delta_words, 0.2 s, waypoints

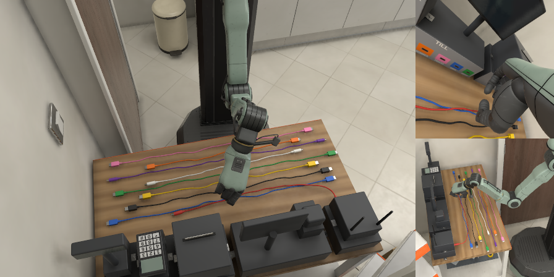R 50 1012 463, -26 96 1, -18 -4 -98, 5, tips 22 39 128, 24 75 130, 8 52 89, -14 48 80. Base. Camera 1108, -1 84 55, 100 2 0

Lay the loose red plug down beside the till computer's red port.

R left 40 down 3 near 8 ccw 8 tipleft 5 open 1t500500500i499500501m500500500r500500500 B500500500
